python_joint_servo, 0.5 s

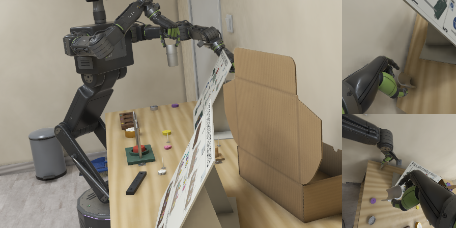R joints 89 24 -57 101 63 -103 50, 504 -58 295, -1 -1 -100, 97 26 -1, 27, tips 15 17 124, 15 74 125, 6 45 63, -10 42 56, -22 41 51. L joints 89 12 -91 46 70 -56 34, 714 87 115, 1 0 -100, -99 12 -1, 41, tips 15 -8 124, 15 -85 125, 7 -44 74, -10 -40 66, -22 -39 60. Torso joints 387. Base. Camera 1767 -1757 525, -59 77 -25, 81 58 -10
right.servo_j([1.560, 0.419, -0.986, 1.762, 1.099, -1.792, 0.873])
right.gripper.move(0.027)
right.move_thumb(0.015, 0.017, 0.124)
right.move_index(0.015, 0.074, 0.125)
right.move_middle(0.006, 0.045, 0.063)
right.move_ring(-0.010, 0.042, 0.056)
right.move_little(-0.022, 0.041, 0.051)
left.servo_j([1.552, 0.207, -1.580, 0.811, 1.217, -0.981, 0.600])
left.gripper.move(0.041)
left.move_thumb(0.015, -0.008, 0.124)
left.move_index(0.015, -0.085, 0.125)
left.move_middle(0.007, -0.044, 0.074)
left.move_ring(-0.010, -0.040, 0.066)
left.move_little(-0.022, -0.039, 0.060)
torso.move(0.387)
base.move(0.000, 0.000, 0.000)

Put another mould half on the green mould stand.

right.gripper.move(0.012)
right.move_thumb(0.015, 0.031, 0.122)
right.move_index(0.017, 0.060, 0.123)
right.move_ring(-0.010, 0.042, 0.057)
right.move_little(-0.021, 0.041, 0.052)
left.servo_j([1.523, 0.204, -1.582, 0.804, 1.199, -0.957, 0.606])
left.gripper.move(0.039)
left.move_thumb(0.015, -0.011, 0.124)
left.move_index(0.015, -0.083, 0.125)
left.move_ring(-0.010, -0.040, 0.065)
left.move_little(-0.021, -0.039, 0.060)
